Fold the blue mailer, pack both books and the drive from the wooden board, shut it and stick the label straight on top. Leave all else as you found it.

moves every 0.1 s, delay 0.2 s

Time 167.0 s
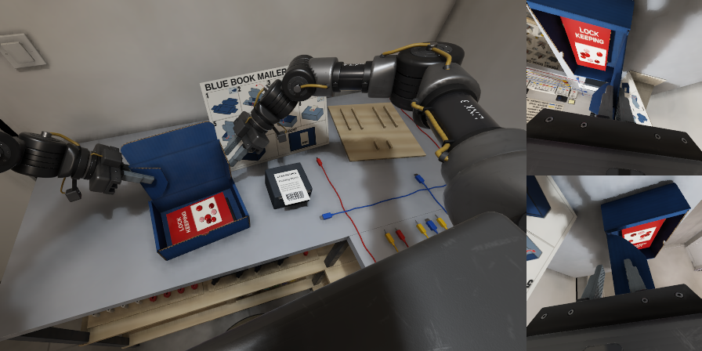C554 R475633363435571474538501407036e574565354 L428629344566570527462501592006e361568267

R507506480523500510500 L508505486517500508500e487508477
R510509476530500513500 L508506486517500507500e489508479
R510514473533500515500 L507507487516500507500e491511480
R509519473534500515500 L506508489516498507500e492515479
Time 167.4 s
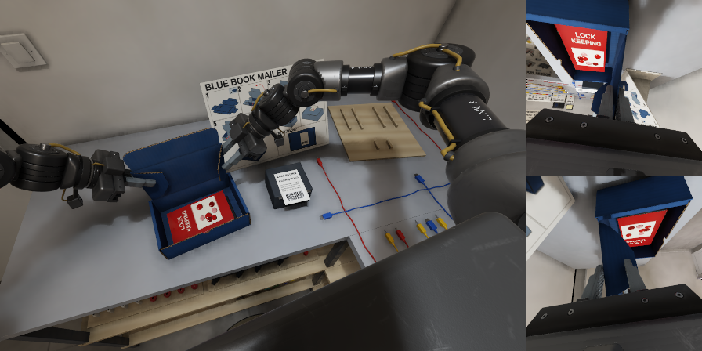C554 R473630357430570485538519409037e581566352 L430630341560570538461484591006e357570261

R509523474533499514500 L505509491516497506500
R512524478529499511500 L505509492516497505500
R527513489519500507500e534526474 L506508491517497505500
R541498499508500501462 L506509489517497506500
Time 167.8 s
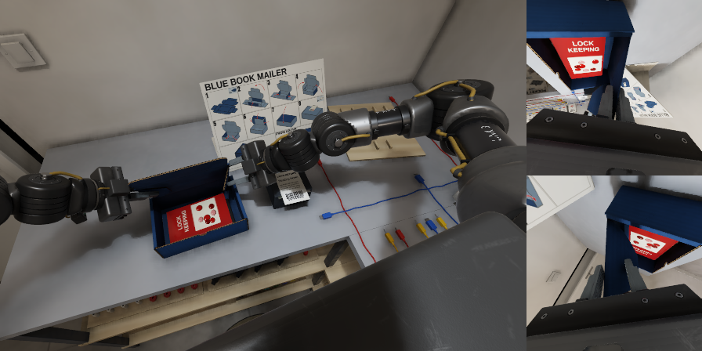C554 R476633349418556512530559425038e595581345 L432632336555566551466462586007e354574253

R535484501498498490500 L504512488521496508500
R515477494492496479500 L505516485525496510500
R493477489489496470500 L503515488518498506500
R482479488488497466500 L499509494507499502500
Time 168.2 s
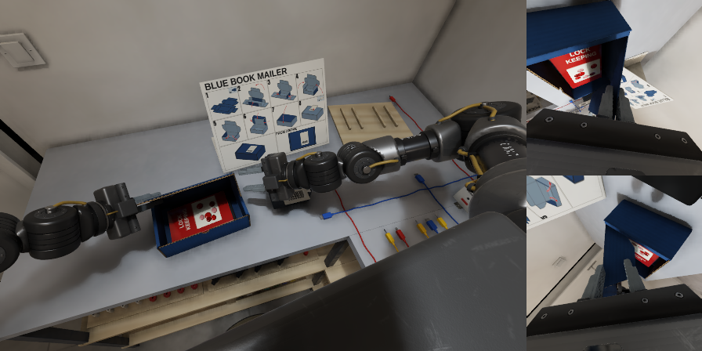C554 R488634345416549522528575439028e607582337 L435635331547555569471435571007e353584243

R477479487488497463500 L498504499
R476479485489497461500e384416520
R470480480493498466500e385429503
R461484474499500475500
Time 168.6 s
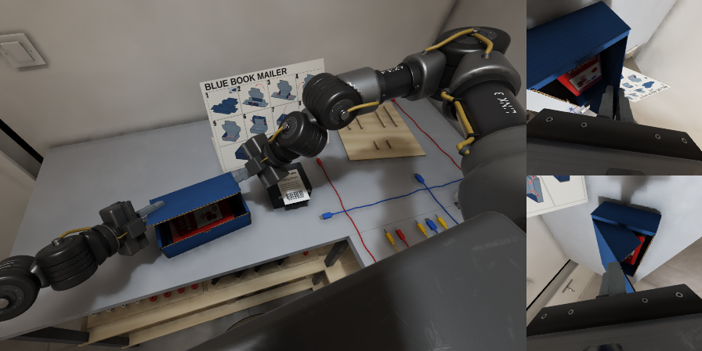C554 R483625339441581507556547432000e581554353 L436638328543545578475423558006e355594237

R456491470505501484500
R453493469507500489500
R452494469508500491500
R452494469507500491500
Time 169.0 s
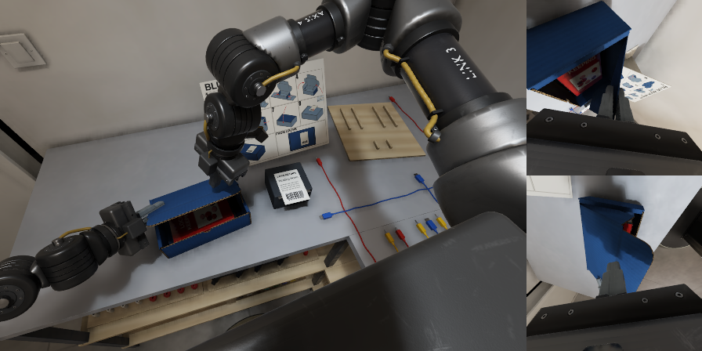C554 R469619330472596504569523432000e541534352 L436639328543545578475423558006e355594237

R464500469507500495500
R485511471507500501500e463500478
R503523477507500506500 L498503500
R509531485507500508500
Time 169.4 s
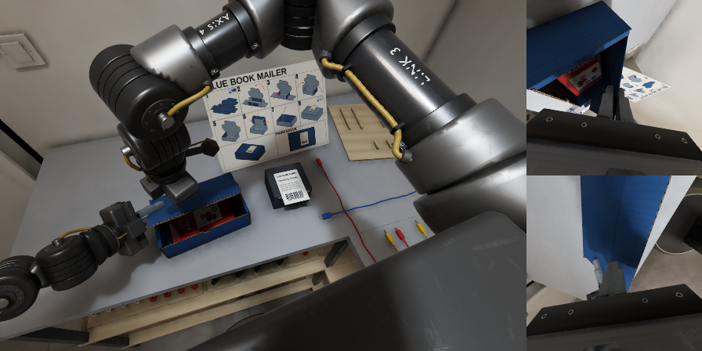C554 R452617318483598513572521434000e511529339 L436639328543545578475423559006e355594237

R505536493508500509500
R500539503511500511500 L500500502
R496536512512500513500
R493528520512500513500
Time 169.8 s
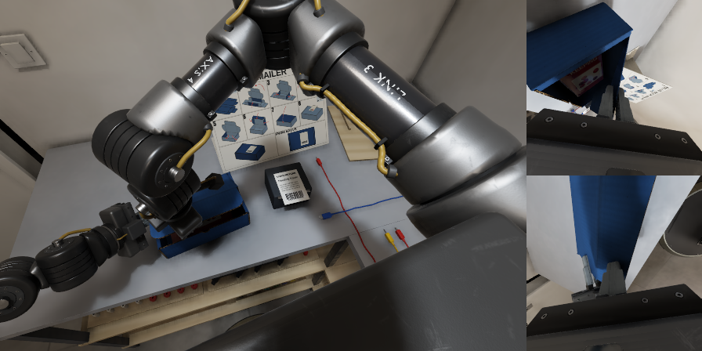C554 R452627311474594524569535437000e504535336 L435640328542546578476423559006e354594237

R494522519510500511500 L502502499503500499500
R497523513508500509500 L504507496509501501500
R500524504505500505500e492523495 L505512492515501504500e510527482
R502525499 L505515491518501505500
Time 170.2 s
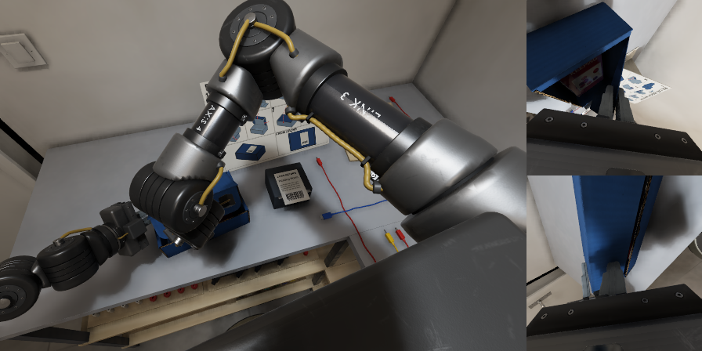C554 R450638316458583538561556444000e501546336 L435640328541545579476422557006e355595236

R502522498 L504517491519500506500
R502518498501501500500 L504518492518500507500
R502512499 L503516493513500506500
L503511494507501503500
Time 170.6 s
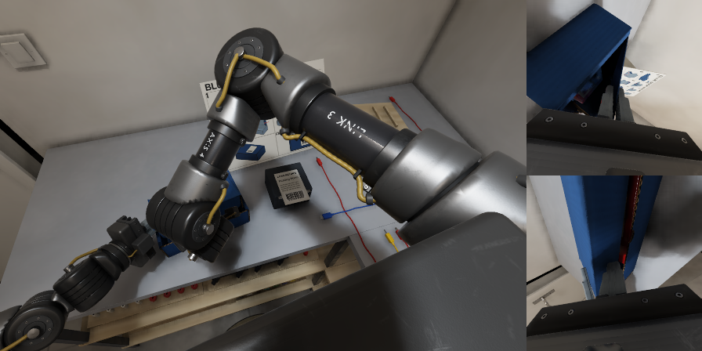C554 R451647315455579541559561447000e498555334 L437644326538528588484408537006e361607229

hold
L502505496
hold
R501496503
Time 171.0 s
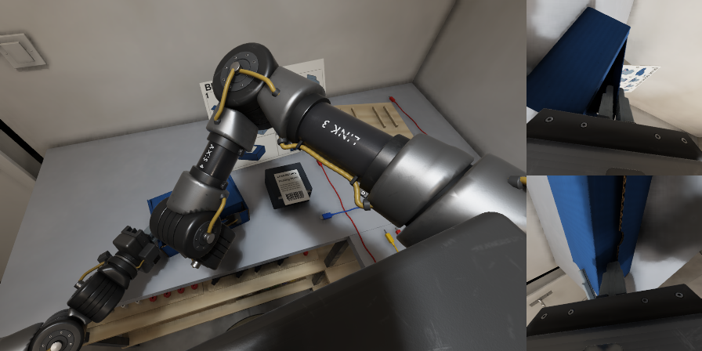C554 R451651314455579541558561446000e497558333 L437647325537519591489404524006e364613226

R510484499
R521471499
R530465513e513464509
R533467530501500500530e532455521 L501503497498501500510
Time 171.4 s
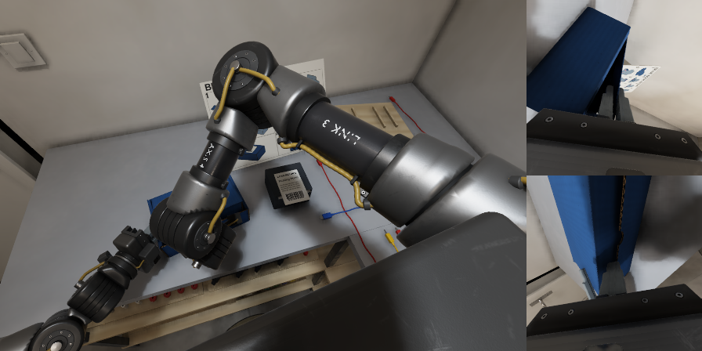C554 R452650314455579541558561446000e497556333 L437647325536519591489404524006e364613226

R532474544501501501500e550462531 L502501500494504508504
R531480549503502502500 L502499502489507518509
R529491548505503505500 L501496503487509525500
R528500546508504507500 L499498501487509528511
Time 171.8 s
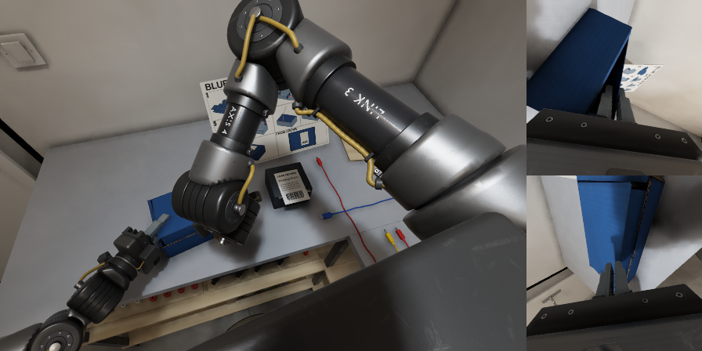C554 R463637320454578542558562447005e507541339 L437648325537520591491404525009e363612227

R530506543509505508500 L498500499487510529500e488461537
R529506538509505508500 L498501499487510528508
R525504530507504506500 L497500499490508523500
R519502521505503504500 L498500499493505516500
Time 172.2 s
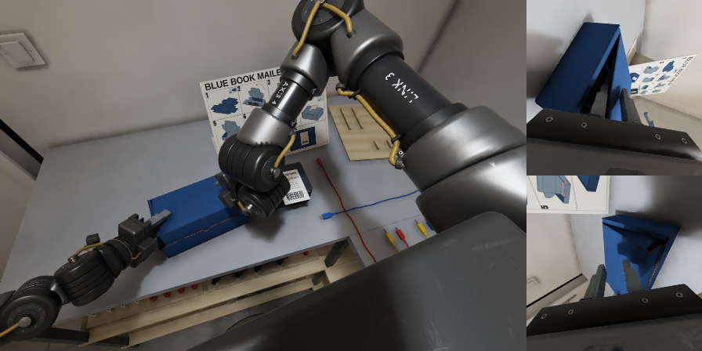C554 R474635338451572550551570450030e530545351 L437647325536547581526412540022e358599237

R514500513503502504500 L498500499494504512500
R511499510503502503500 L498501499495503511500
R511499510503501503500e571539493 L498501499495503511500
R511499510503501504500e571546485 L499501499495504511510
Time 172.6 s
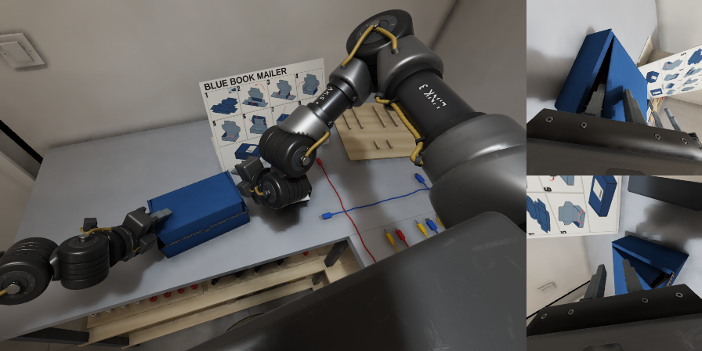C554 R483636349449563558543578454030e555557355 L436647324526566570554430546032e357588250

R515498513504502504500e570553478 L499501499494504512500
R517495514504502504500e555551475 L498501498494505513500
R515494514504501504500e543546474 L497500499494504513500
R514495514504501504500e533536476 L496500498494504512500
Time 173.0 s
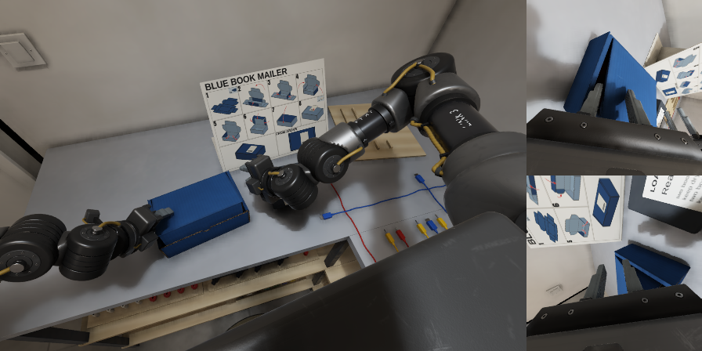C554 R489637354449559562539581456030e581573351 L436647324520573565565441547043e360581259

R517497514505501504500e528531477 L497500498494504513514
R528500516507503506500e531530473 L495500498491506519500
R539504516508504508500 L493498498490507522518
R547507512509505508500 L491497498492506519500
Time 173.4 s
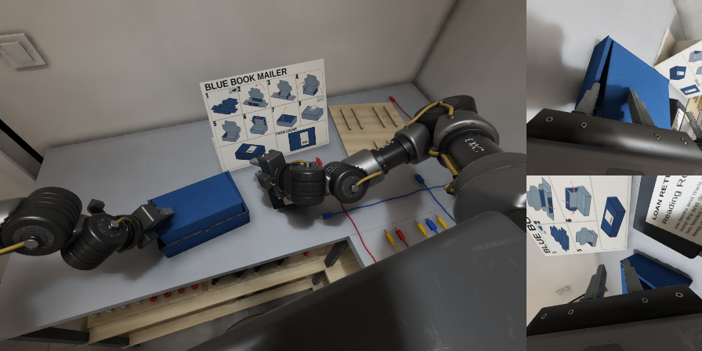C554 R496636359448554566534584459030e595587342 L434647323510580559577456547057e366572272

R544509506509504507500 L492500496495503513500
R525505501506503505500 L494507495497501506500
R507501500 L498515495
R497500500 L499523496
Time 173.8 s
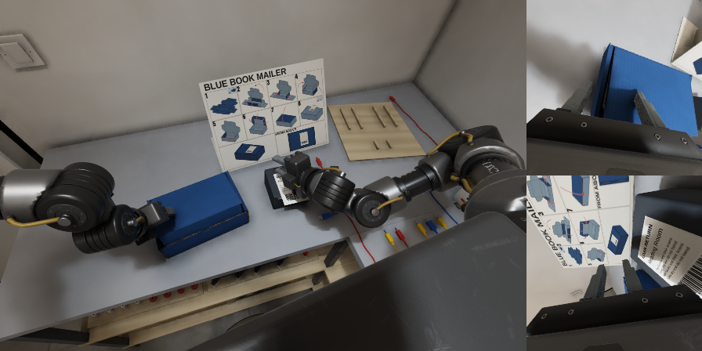C554 R512639363448542574525591466030e608596329 L431646322494586550588480544075e377562286

L499518498500500501460
R500500500 L500498499500500501460
L499479501499497499460e504475506
L496473502497487494460e505459508
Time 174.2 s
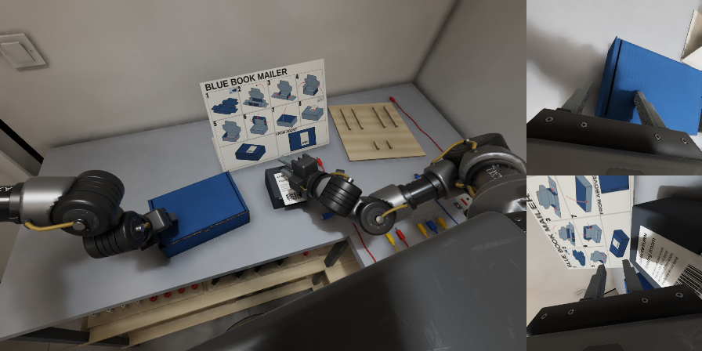C554 R514639363448539576522592468030e610597328 L431653321493587549588482544075e379567286

L491480503494477490460e502463505
L488486504491470487463
L486489505490466485500
L485490504490464484500
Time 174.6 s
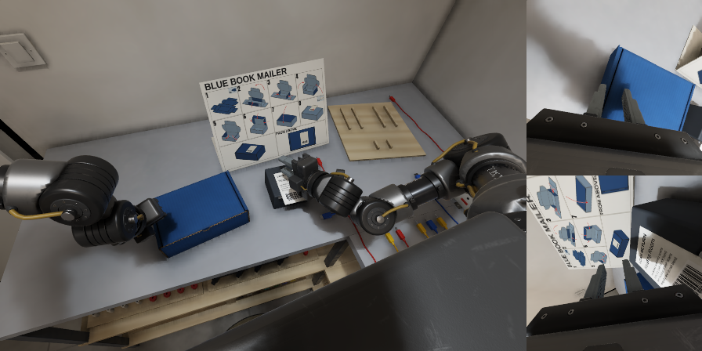C554 R514639363448539576522592468030e610597328 L429645322491589545579479557022e380555288

L486490504491464485500
L487490504491465485500
L487490505491465485500
L487490505491465485500
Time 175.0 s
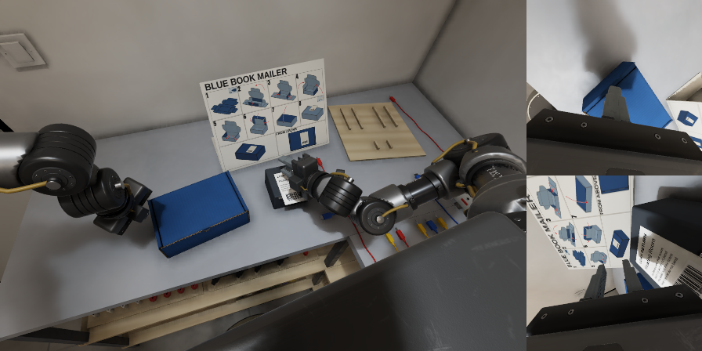C554 R515639363448539576522592468030e610597328 L424641323493595529539476589000e377551285

L487490505491465485500e488496488
L488489505491465484500
L490490505492469486500
L494494503495481492500
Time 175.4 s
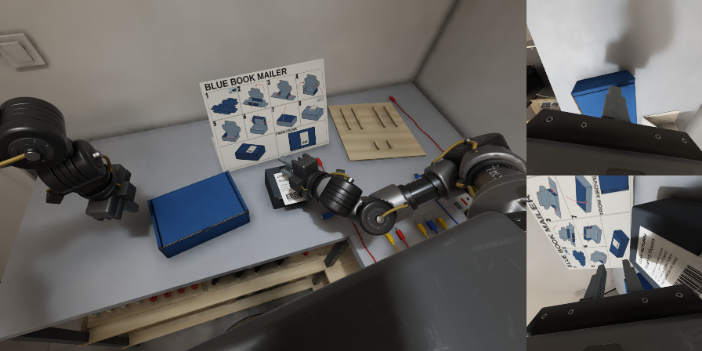C554 R514639363448539576522592468030e610597328 L419637325502599515489485598000e371550280

L498498501498493497500
L500500500
hold
hold
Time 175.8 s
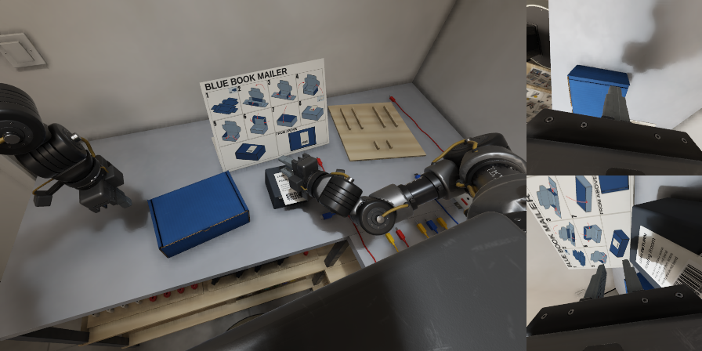C554 R515639363448539576522592468030e610597328 L416634327512599510459496591000e369550277

hold
hold
L500500498
hold
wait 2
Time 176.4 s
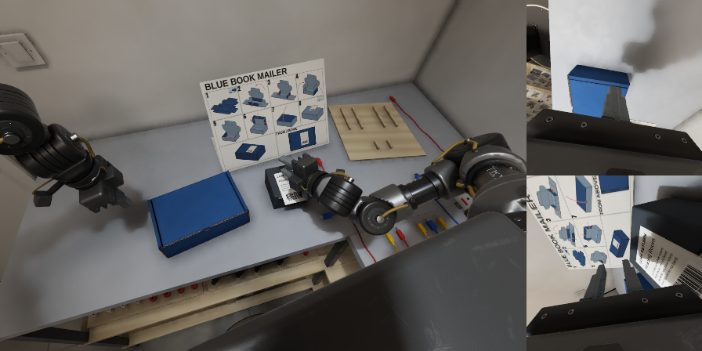C554 R514639363448539576522592468030e610597328 L416634327512599510460496591000e368550277

B498500501
B488500501
L500500500 B472500500
B457500500
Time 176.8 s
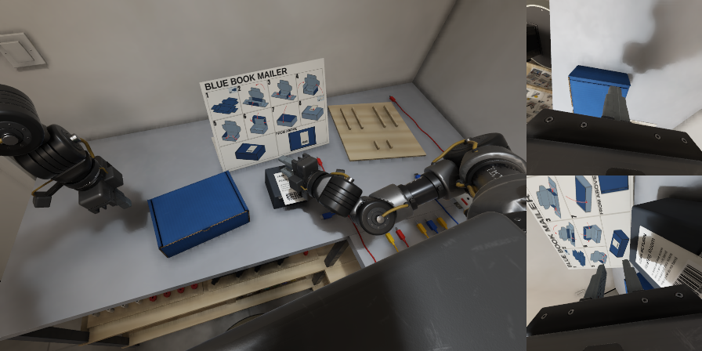C554 R515639363448539576522592468030e610597328 L416634326512599510460496591000e368550277

B448500500
B446500500
B452500500
B465500500
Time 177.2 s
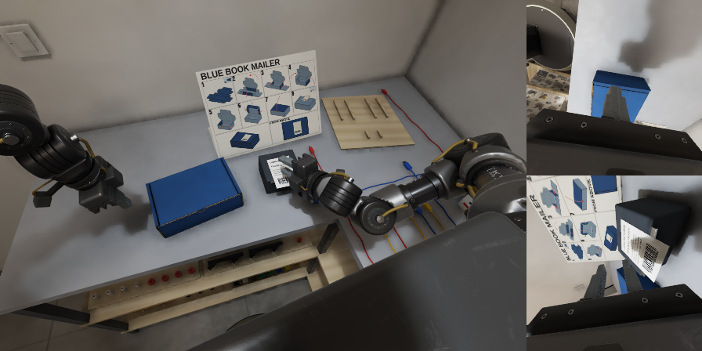C554 R514639363447539576522592468030e609597331 L416634327512599510460496591000e367550280

B482500500
hold
R499502503
hold
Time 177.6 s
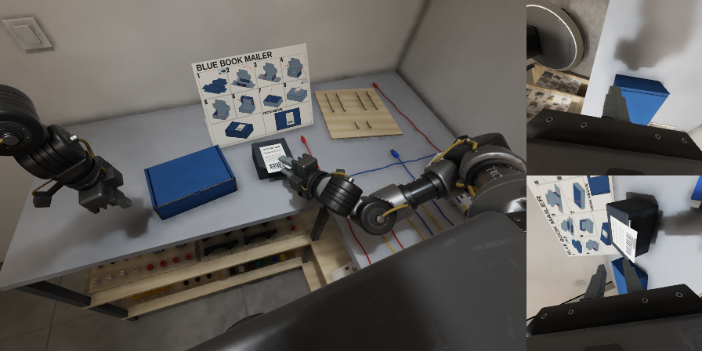C554 R514638364447538576522592468030e610597329 L416634327511599510460495591000e368550278

hold
hold
hold
hold
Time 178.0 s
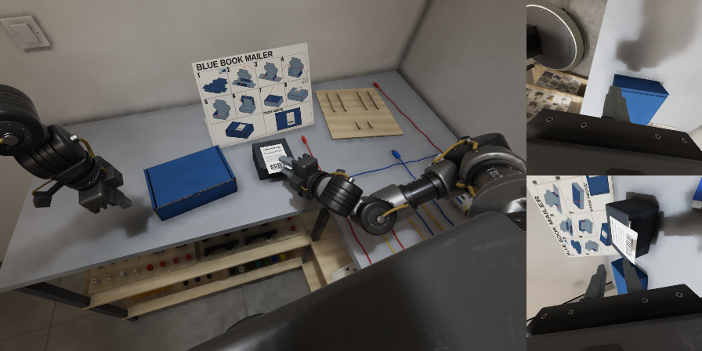C554 R515639363448539576522592468030e610597328 L416634326512599510460496591000e368550277

R502514497505500504500 L493501514500499500500
R504526492511500507500 L486500527
R505533492514500509500 L482499535500498500500
R503527500513501509500e492534477 L483499535500498501500
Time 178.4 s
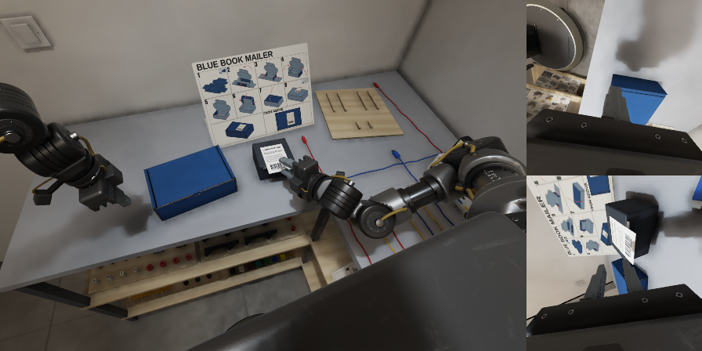C554 R515642362446534577519594471030e610599327 L414634329511599510459496591000e369550277

R499520509509500507500 L482500536501497501500
R496512517506500504500 L483500534
R494504523 L489499522
R493502522501500501500
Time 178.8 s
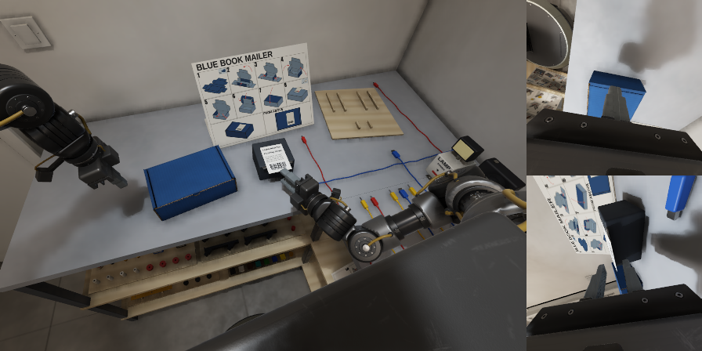C554 R515652363444517581509599486030e607612319 L407634343511599510456495590000e374550283

R496499515
hold
L500500500500499500500
R500500499500500500470 L500500500
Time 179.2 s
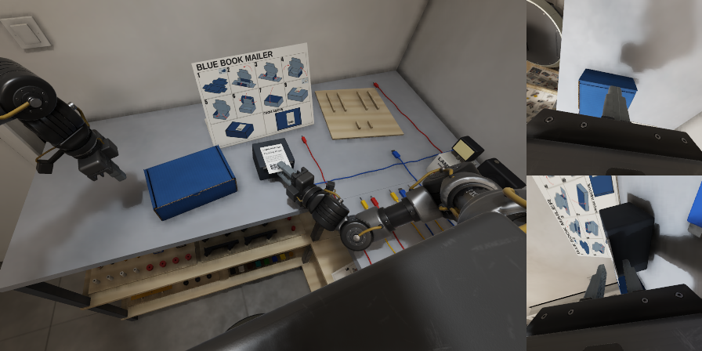C554 R514652371444514581508599488030e605611321 L406634347511599511456495590000e377550285

R500501500
hold
hold
hold
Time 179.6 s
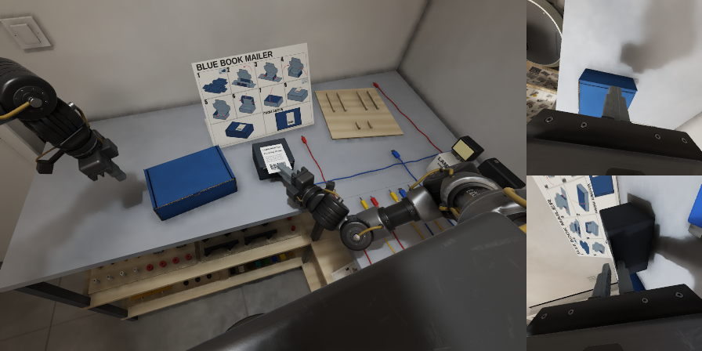C554 R514652371444514581508599488006e605611321 L406634347511599511456495589000e377550285

hold
R500502499
R501498497498500497500
R501494495496500495500
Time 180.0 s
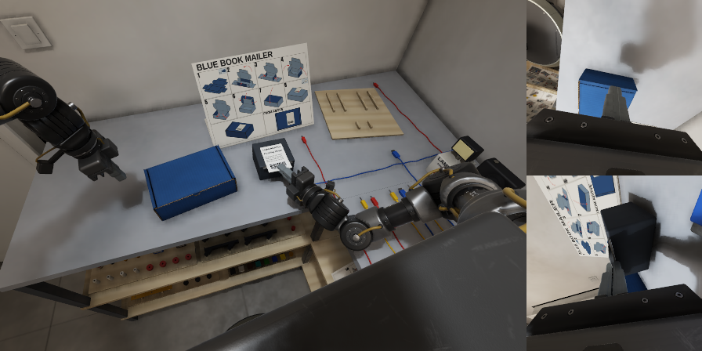C554 R514652371444513582506599489000e604612321 L406634347510599511456495589000e377550285

R502488491494500494500
R502483489493500494500
R504477485492500494500
R505474480492500494500
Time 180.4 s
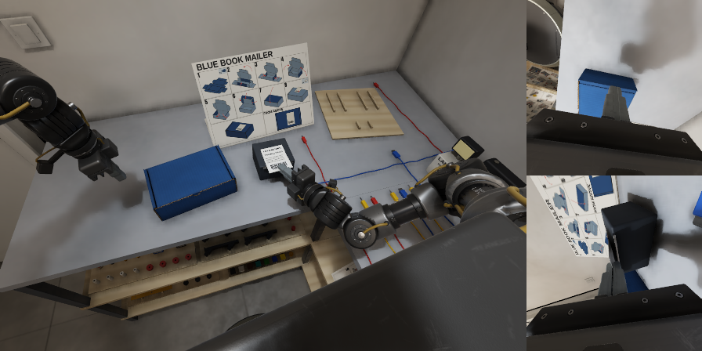C554 R514649368445520581511598483000e607609322 L406634347511599511456495589000e377550285

R507473475495500496500
R507475474e507500494
R505484481
R502493492500500500500
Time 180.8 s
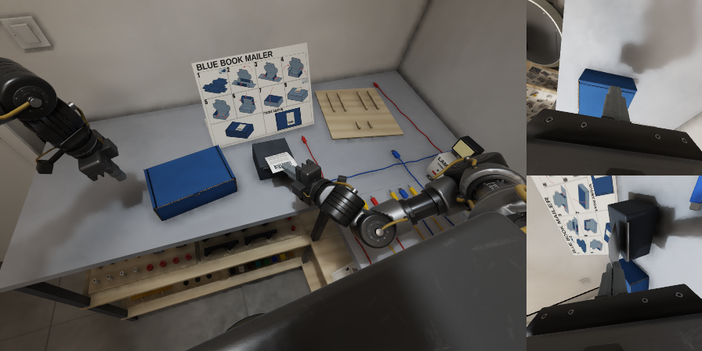C554 R516639360446531578518595474000e612604321 L406634347511599511456495589000e377550285

hold
hold
hold
hold
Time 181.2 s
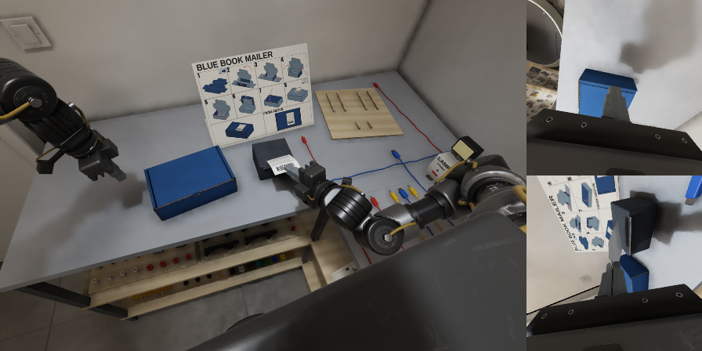C554 R517636357446532578518595474000e613605320 L406634347511599511456495589000e377550285

hold
R500500499 L500499500
hold
hold
